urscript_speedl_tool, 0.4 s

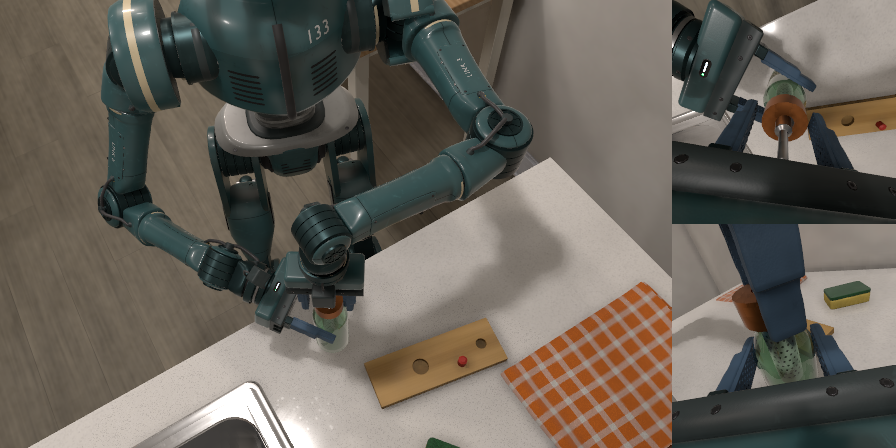R -39 945 397, 91 18 -37, -38 0 -93, 57. L -49 888 402, -1 100 1, 100 1 -5, 58. Base. Camera 1041, -4 85 52, 100 4 0

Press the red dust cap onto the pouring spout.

speedl(in_tool([0.000, 0.000, 0.000, 0.00, 0.00, 0.00]), a=5) # right
rq_move(145) # right
speedl(in_tool([0.001, -0.001, -0.046, -0.02, 0.00, -0.48]), a=5) # left
rq_move(120) # left
set_base([0.000, 0.000, 0.000])
